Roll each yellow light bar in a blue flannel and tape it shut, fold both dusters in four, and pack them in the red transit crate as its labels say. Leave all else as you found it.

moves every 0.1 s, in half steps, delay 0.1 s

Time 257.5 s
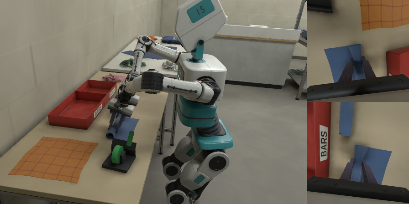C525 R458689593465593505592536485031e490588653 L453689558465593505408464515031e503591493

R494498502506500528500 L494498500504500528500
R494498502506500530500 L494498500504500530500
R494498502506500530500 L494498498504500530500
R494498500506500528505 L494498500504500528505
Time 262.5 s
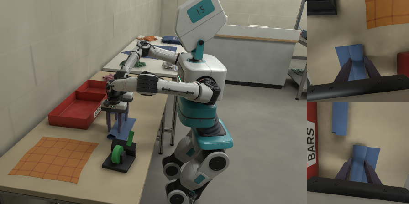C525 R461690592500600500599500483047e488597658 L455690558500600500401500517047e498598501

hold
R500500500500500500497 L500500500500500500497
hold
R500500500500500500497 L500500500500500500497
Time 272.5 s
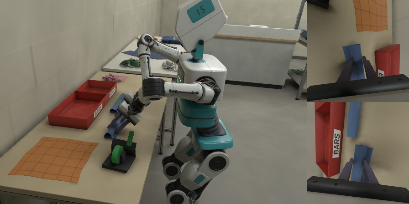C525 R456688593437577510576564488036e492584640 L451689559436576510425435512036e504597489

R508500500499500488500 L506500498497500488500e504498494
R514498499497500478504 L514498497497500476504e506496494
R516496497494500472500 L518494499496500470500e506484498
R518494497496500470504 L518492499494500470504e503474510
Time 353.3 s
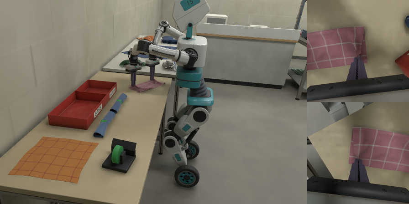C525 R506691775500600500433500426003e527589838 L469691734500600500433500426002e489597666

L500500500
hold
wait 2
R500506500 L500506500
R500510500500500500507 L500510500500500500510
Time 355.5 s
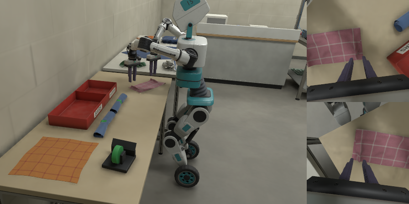C525 R508680777500600500433500426034e533584842 L467680732500600500433500426034e491592664

R500500502500484500500 L508500498
R500498502500468500500 L514498495
R498498502500464500500 L516498495500500502500
R498498502500464500500 L516498497
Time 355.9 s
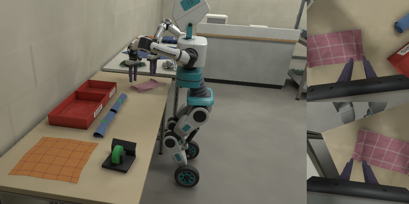C525 R508680777500600500448500414034e533585842 L469680731499600500433500426034e491591662

R498498502500464500500e502500502 L516498495502500500500
R498498504500464500500 L516498495502500500500
R498498502500464500500 L516498495
R500498502500464500500 L516498497
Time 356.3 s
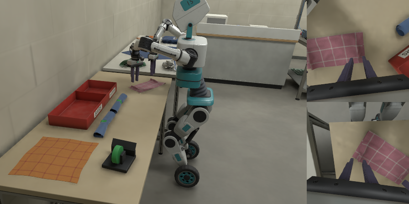C525 R507680778500600500471500404034e533585843 L473680730499600501433500426034e492591660

R500498504500464500500 L516498495500500502500
R498498502500464500500 L516498495
R498498502500464500500 L516498495
R498498502500464500500e500498500 L516498495
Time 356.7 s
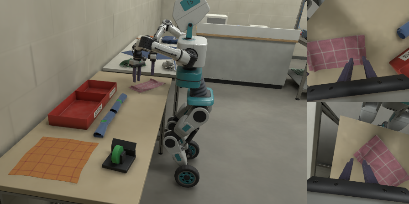C525 R507679779500600500502500400034e534587845 L476679729498600501433500426034e493589658

R498498502500464500500 L516498495502500500500
R498498502500464500500 L518500495
R498500502500464500500 L516500497
R498498502500464500500 L516498497
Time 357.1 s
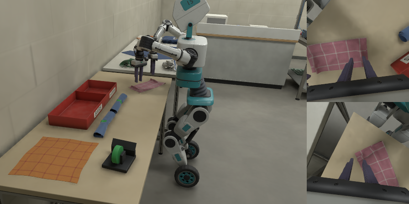C525 R507679779500600500530500405034e534588845 L480679728498600502433500426034e493589656

R498498502500464500500 L516498495
R498498500500464502500 L516498495500500502500e506488496
R496500500500464502500 L516498499
R496500500500464500500 L516498499
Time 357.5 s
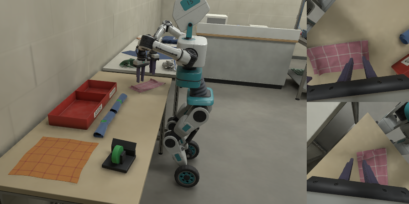C525 R506678779500600500552500415034e534589846 L483679727497600502433500426034e494587655

R494500496500464500500e498498498 L518500499502500500500
R494500494500464500500 L516500499
R494498494500464500500 L516500499
R494500494500464500500 L516500501
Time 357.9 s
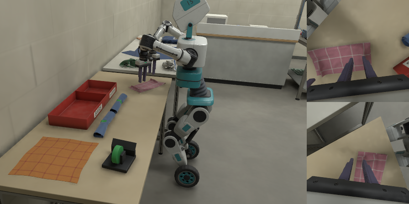C525 R505678778500600500576500435034e533589845 L487679727497600503433500426034e495586654

R494502492498464500500 L518500503500500502500
R492502493498464500500 L518502503
R490500493498464500500 L518502503
R489502491500462500500e489502491 L516502503502500500500
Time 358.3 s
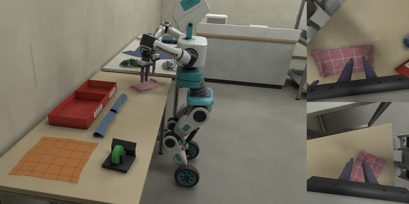C525 R503679777500600498591499459034e531591844 L491679728496600503433499426034e495585655

R489502489500464500500e489498489 L518502503
R489502487498464500500 L518502503
R489502487498464500500 L518502505
R487502489498464502500 L518502507
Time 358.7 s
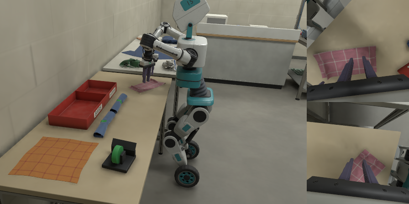C525 R500679774501600498599499486034e529592842 L495679728496600504433500426034e495585656

R487502487498464502500 L516502505502500502500
R489502487498464500500 L516502505e502490508
R489502487498464500500 L518502505
R487504487498464500500 L518502505
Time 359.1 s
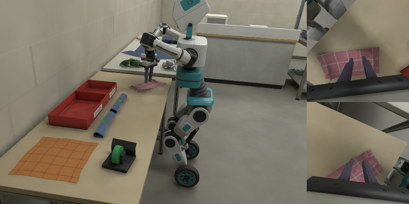C525 R498680771501600497599499515034e526594840 L499680730495600505433500426034e495583657

R487502487498464500500 L518504505
R489502487498464500500e489502487 L518502505502500502500
R487504487498464500500e489500487 L518502505
R487504485498464500500 L516504507
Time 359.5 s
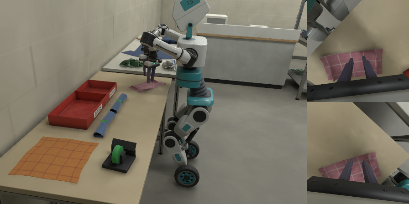C525 R495680768503600496591499541034e524595837 L503680731494600506433500426034e495583659

R485508479498468500500 L515508509
R482512473498470500500 L515514509
R480518465498472500500 L513518511
R477522459498474498500 L511522513
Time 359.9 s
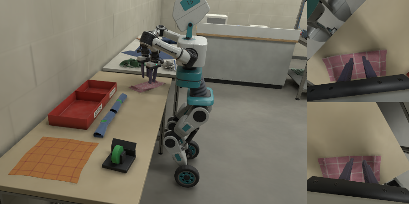C525 R491683762504600495578500562034e519599832 L506683733494600506433500426034e494584663

R479524457496474498500 L509522513
R481522459496476498500 L509522513
R486512475498486500500 L506514508
hold
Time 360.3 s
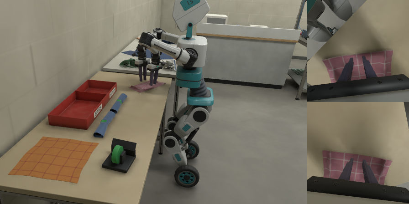C525 R487687754507600494567499574034e514603824 L508687735494600506433500426034e493586668

hold
hold
R500508504 L500508502
R500516508500500500503 L498516506500500500503
